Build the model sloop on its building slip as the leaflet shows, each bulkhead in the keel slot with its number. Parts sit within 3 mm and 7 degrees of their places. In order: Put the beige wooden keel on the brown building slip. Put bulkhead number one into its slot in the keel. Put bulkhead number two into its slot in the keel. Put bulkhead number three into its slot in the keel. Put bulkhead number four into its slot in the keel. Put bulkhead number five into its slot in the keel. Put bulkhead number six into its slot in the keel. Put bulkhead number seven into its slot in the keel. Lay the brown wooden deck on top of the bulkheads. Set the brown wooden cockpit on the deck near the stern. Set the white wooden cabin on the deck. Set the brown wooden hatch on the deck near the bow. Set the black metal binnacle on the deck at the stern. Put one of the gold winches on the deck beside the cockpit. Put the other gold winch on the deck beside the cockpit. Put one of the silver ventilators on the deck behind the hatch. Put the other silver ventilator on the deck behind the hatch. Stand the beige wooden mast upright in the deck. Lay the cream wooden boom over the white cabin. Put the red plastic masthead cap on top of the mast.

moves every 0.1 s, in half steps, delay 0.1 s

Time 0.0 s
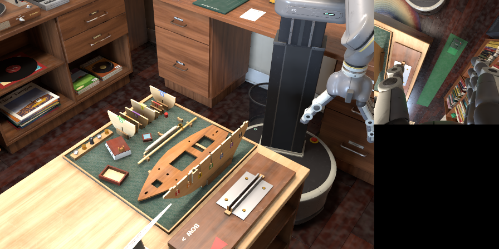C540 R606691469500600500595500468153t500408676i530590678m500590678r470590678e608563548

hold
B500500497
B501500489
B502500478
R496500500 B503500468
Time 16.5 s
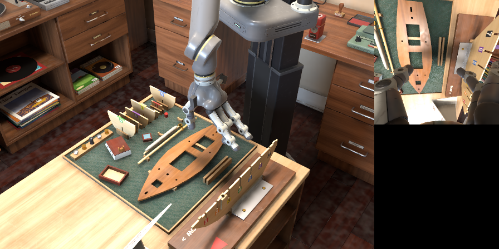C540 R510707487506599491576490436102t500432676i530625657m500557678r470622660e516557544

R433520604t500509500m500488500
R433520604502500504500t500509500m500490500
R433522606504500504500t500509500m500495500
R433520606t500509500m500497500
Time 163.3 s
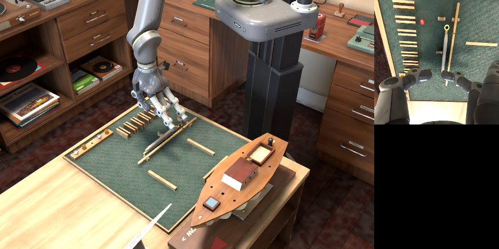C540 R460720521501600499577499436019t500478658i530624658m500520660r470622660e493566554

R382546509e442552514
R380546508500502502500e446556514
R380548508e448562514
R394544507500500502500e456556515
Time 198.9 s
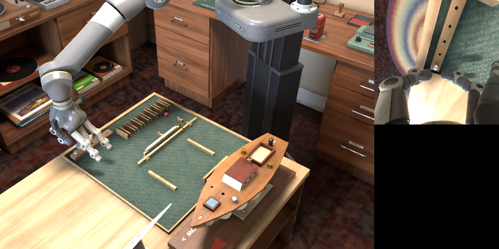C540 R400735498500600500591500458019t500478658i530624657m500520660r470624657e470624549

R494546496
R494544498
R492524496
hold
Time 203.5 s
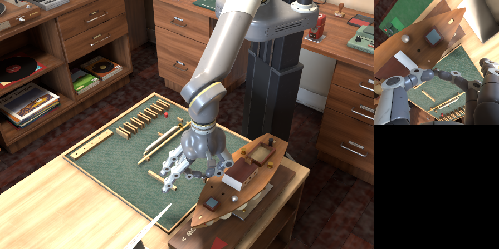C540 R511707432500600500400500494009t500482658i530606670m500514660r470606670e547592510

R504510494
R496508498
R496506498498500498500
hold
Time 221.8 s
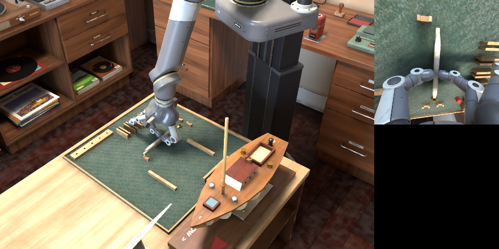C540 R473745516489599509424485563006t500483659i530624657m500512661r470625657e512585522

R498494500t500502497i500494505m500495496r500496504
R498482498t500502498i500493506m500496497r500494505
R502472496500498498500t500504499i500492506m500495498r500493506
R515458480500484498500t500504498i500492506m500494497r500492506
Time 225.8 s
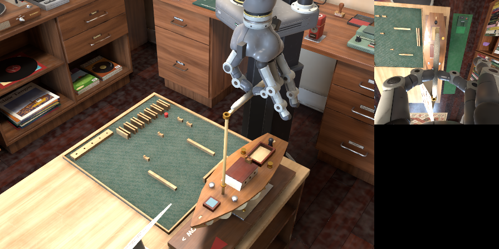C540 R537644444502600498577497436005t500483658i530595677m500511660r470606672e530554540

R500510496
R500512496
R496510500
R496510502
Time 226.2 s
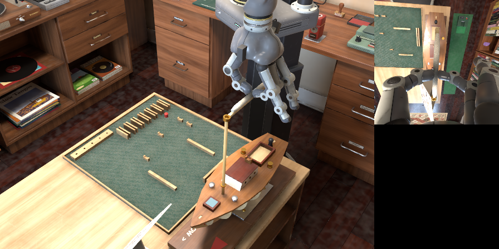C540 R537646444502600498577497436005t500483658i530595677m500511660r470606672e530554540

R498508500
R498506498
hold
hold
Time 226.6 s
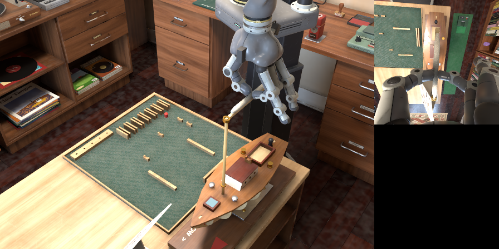C540 R537647444502600498577497436005t500483658i530595677m500511660r470606672e530554540

hold
hold
R498520498
R498540498
R498560498
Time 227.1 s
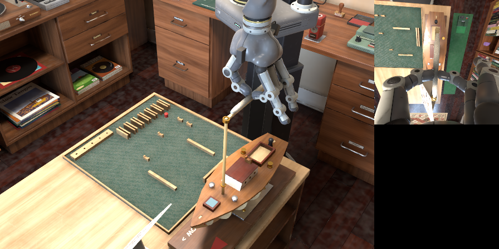C540 R537649444502600498577497436005t500483658i530595677m500511660r470606672e529555539

R498572498
R498584500
R498594500
R498598498
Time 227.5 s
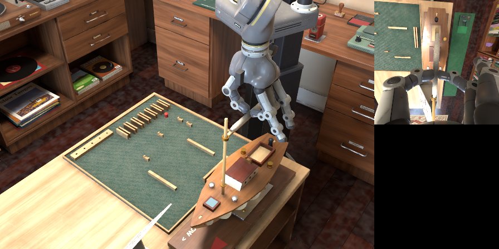C540 R538666444502600498577498436005t500483658i530595677m500511660r470606672e527560534

R498600498
R498600500
R498596500
R498578498
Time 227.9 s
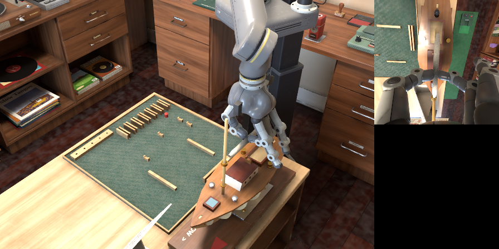C540 R538687444502600499577498436005t500483658i530595677m500511660r470606672e525569527

R498558500500500500500
R498540500
R498528500
R498520500
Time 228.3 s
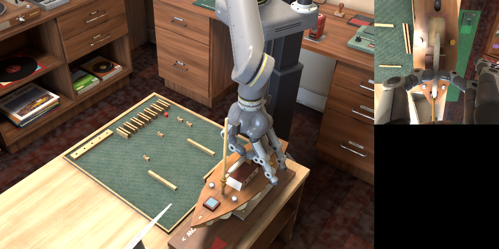C540 R538699444502600499577498436005t500483658i530595677m500511660r470606672e525574524

R496516498
R496510498
R498508500
R498504500
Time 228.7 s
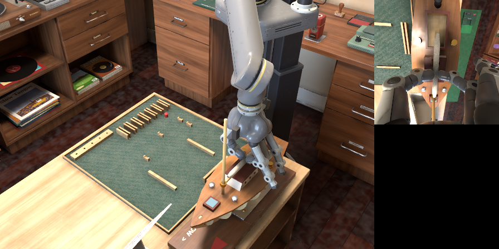C540 R538702444502600499577498436005t500483658i530595677m500511660r470606672e525575523

hold
hold
hold
Rt500503498m500496498r500501499
Rt500499500m500499500r500501500
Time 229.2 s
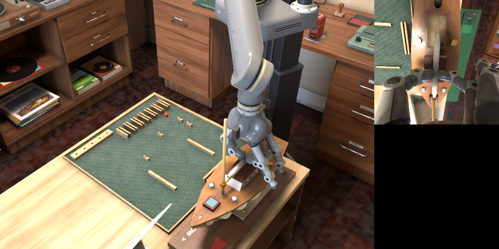C540 R538702444502600499577498436005t500483658i530595677m500511660r470605672e525575523

R498502500t500498500m500502500r500501500
Rt500497500m500503500
R498500498t500496500m500505500
R498494498t500492500i500514492m500511500r500508494
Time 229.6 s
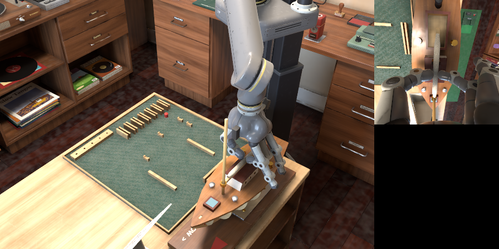C540 R538701444502600499577498436010t500480658i530595677m500514660r470605672e525575523

R502474502i500517491r500512492
R498456512500502500500t500496500i500516490r500509494
R469468533498512500500i500514490r500512490
R436492554500522498500i500511491
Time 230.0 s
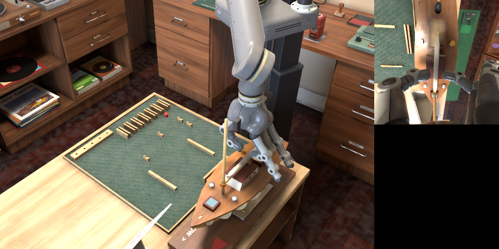C540 R536694447502600498574497433026t500475658i530612667m500523660r470616664e524569528

R410506573500532498500i500513489r500508493
R402510583500542498500i500508493
R405514591500546498500i500505496
R409518595498544498500i500504496
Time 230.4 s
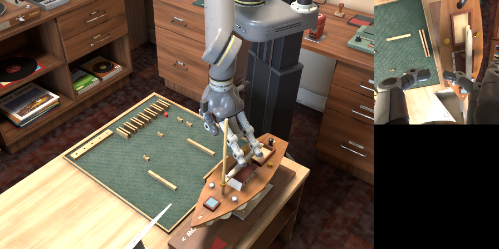C540 R519695463502600497555496417026t500474658i530621660m500523660r470623658e518562536

R413526597498544498500i500503497r500501499
R417530600500546500500i500501499
R425536602500546500500
R431542606500544500500
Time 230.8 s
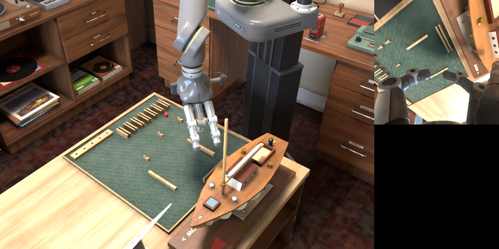C540 R499702488501600494519494402026t500474658i530625657m500523660r470624657e511555549

R437548608500544500500
R443552608498546500500
R451556609498544500500
R457560609500544500500
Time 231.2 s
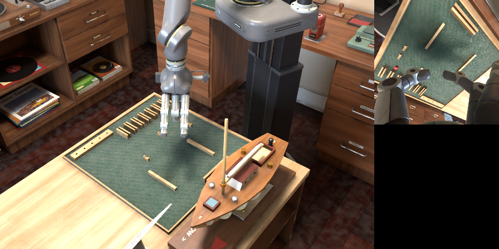C540 R487713512499600492484492402026t500474658i530625657m500523660r470625657e504556555

R461564609500544500500
R463566609498544502500
R467568609498546502500
R469566605498544502500
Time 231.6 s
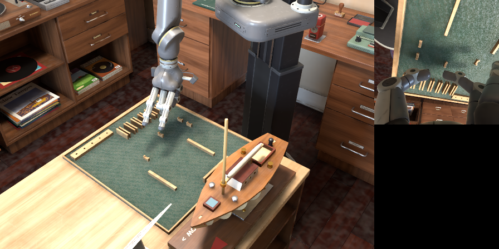C540 R479727537496600492451491413026t500474658i530625657m500523660r470625657e494562558

R473554585500534502500
R480538561500522500500
R489524530500510500500
R496514508
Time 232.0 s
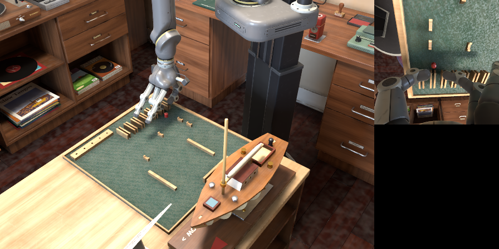C540 R476735551494600492436490424026t500474658i530625657m500523660r470625657e484569562

hold
R498506498
hold
hold
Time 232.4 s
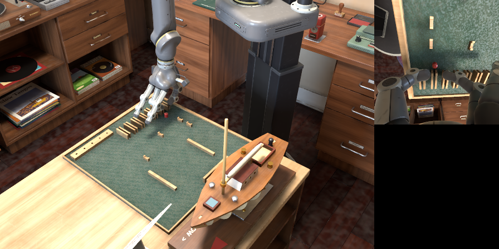C540 R476736551494600492436490424026t500474658i530625657m500523660r470625657e484570561

hold
R498530498
R498554500t500502499i500498501m500497499r500498502
R498548500502502500500t500502500i500500499m500498500r500501500
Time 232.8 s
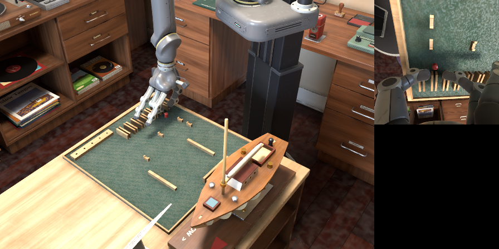C540 R476742551494600492436491423025t500475658i530624658m500523660r470624657e481575559

R496526500t500502499i500500501m500498499r500499501
R500510500t500499500i500502499m500501500r500500499
Rt500501499i500500501m500498499r500499501
Rt500503499i500493506m500495498r500498501
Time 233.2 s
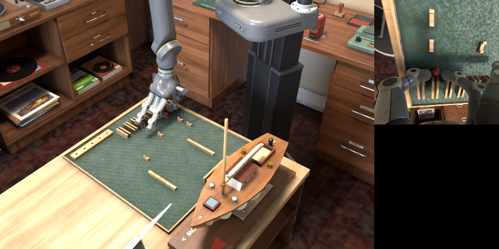C540 R476745551494600493436491424023t500476657i530625657m500522659r470621660e481578557

Rt500504499i500492507m500493498r500495504
Rt500503501i500502498m500498502r500504497
R498504498t500503501m500498502
Rt500503501m500497502
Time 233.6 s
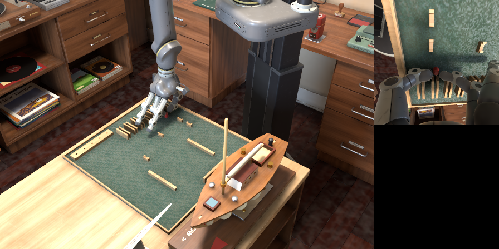C540 R476745551494600493436491424015t500479658i530623659m500517660r470622659e481578557

Rt500504500m500496500
R498504500t500504500m500495500
Rt500504500m500495500
Rt500499500m500499500
Rt500501499i500498502m500497498r500498502
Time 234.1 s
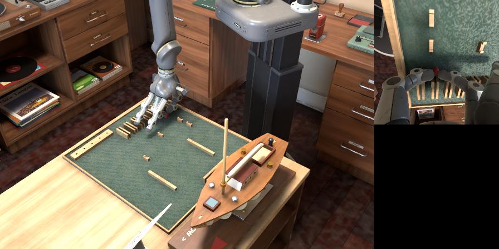C540 R476745551494600493436491424008t500483658i530625657m500513661r470624657e481578557

Ri500493506m500496497r500493506
Rt500503498m500495497
Ri500492506r500492506
R498502500i500492506m500496498r500492506
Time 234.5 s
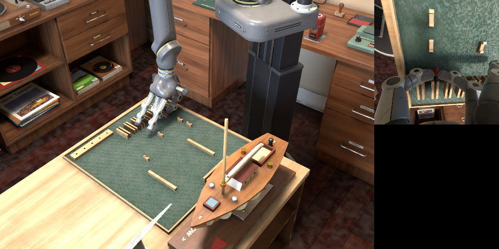C540 R475745551494600493436491424008t500482658i530619662m500513660r470619662e481578557

R498498500i500492506r500492506
R500492500500500500500i500493505r500492506
R498484496500498500500r500492505
R495462474500494500500
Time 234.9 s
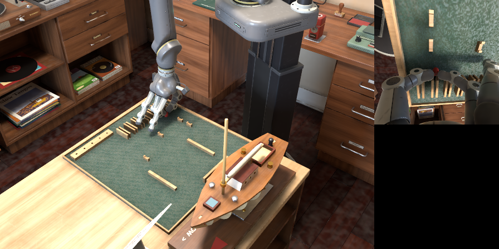C540 R476743551493600493436490424007t500482658i530610669m500513660r470612667e482576557

R492438448500488498500i500498501r500496502
R492416428502482498500r500497502
R490406422502478498500
R488402418502476498500i500498501
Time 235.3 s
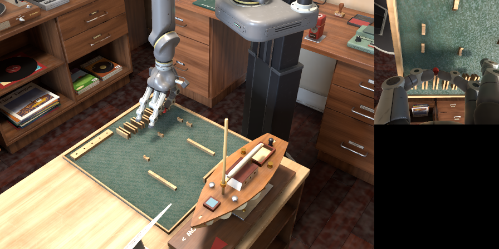C540 R474727539494600492445491417007t500482658i530607670m500513660r470607670e493561560

R486404418502476498500
R488404418500476498500
R490402416500474498500
R488400416502474500500
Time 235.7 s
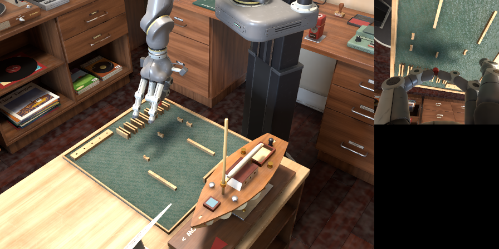C540 R472705521496600492461491408007t500482658i530605671m500513660r470606671e504551565

R488402416502476500500
R488404416502476498500
R488404416502476498500
R492404416500476498500
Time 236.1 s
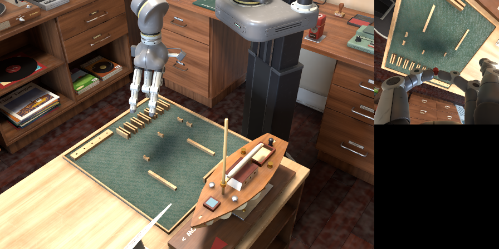C540 R471686506497600493477493403008t500482658i530605671m500513660r470606671e509547566

R497406414500476498500
R505410408502476498500
R515414404502474500500
R525422401500474500500
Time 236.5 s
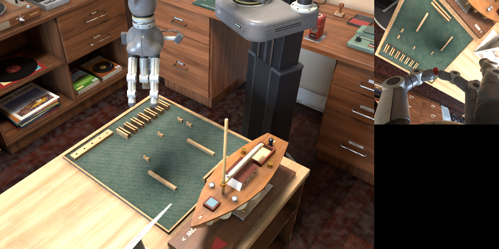C540 R471662484500600494498494400008t500482658i530605671m500513660r470606671e512547563

R539430399500476500500
R549442399502476500500
R559450398502476500500
R571462398500476500500
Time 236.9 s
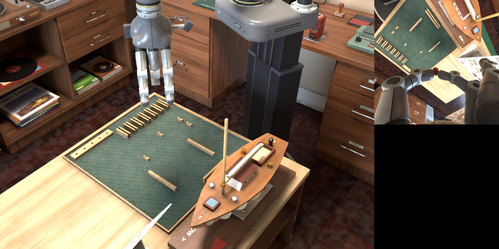C540 R481646463500600495517495402008t500482658i530605671m500513660r470606671e513552552

R579472402500476500500
R585482406500476500500
R591490409500476500500
R595498413500474500500
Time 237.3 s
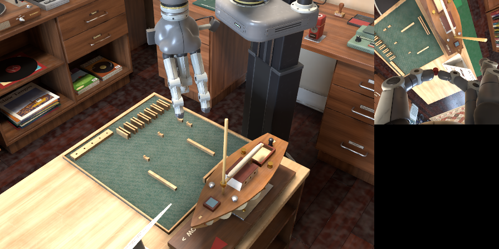C540 R499640442501600496534495406008t500482658i530605671m500513660r470606671e518561537

R592502419500476500500
R576502434500482500500
R551504451500488500500
R525506473
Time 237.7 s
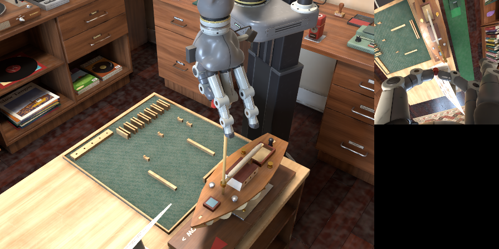C540 R518639426502600497549496413008t500482658i530605671m500513660r470606671e527572524

R504508490498498500500
hold
R496504500
hold
